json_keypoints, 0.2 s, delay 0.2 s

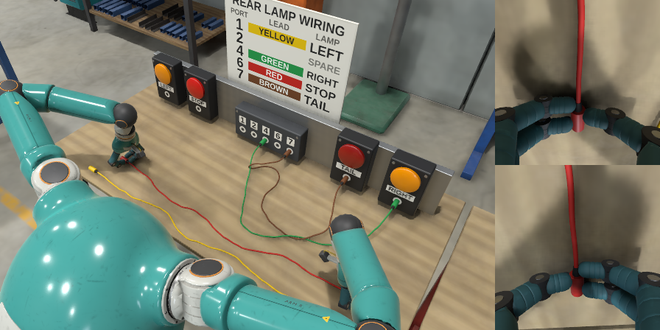R 367 -458 4, 0 -28 -96, 100 0 0, 7, tips 0 -14 130, 12 9 130, -12 12 131. L 370 376 3, 2 29 -96, -99 10 1, 8, tips 0 14 129, 12 -10 130, -12 -12 130. Base. Camera -180 -530 930, 58 42 -69, 59 -81 0
{"right": {"points": [366.6, -425.0, 119.5, 353.4, -458.2, 4.1, 380.6, -458.3, 4.2], "thumb": [0.0, -14.0, 129.5], "index": [11.5, 8.9, 130.4], "middle": [-11.5, 11.7, 130.7]}, "left": {"points": [368.0, 341.4, 117.9, 356.6, 377.7, 3.3, 384.1, 374.9, 3.0], "thumb": [0.0, 13.8, 129.4], "index": [11.5, -9.8, 129.8], "middle": [-11.5, -11.9, 130.5]}, "base": [0.0, 0.0, 0.000]}

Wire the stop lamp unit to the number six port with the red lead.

{"right": {"points": [366.8, -424.6, 121.7, 357.4, -457.9, 6.4, 377.4, -458.0, 6.5], "thumb": [0.0, -0.2, 121.5], "index": [11.5, -0.4, 124.8], "middle": [-11.5, -0.9, 123.9]}, "left": {"points": [368.6, 341.0, 119.9, 361.0, 377.0, 5.2, 380.9, 375.0, 5.0], "thumb": [0.0, 0.5, 121.6], "index": [11.5, -0.1, 124.5], "middle": [-11.5, 1.0, 124.0]}, "base": [-0.1, 0.0, 0.000]}
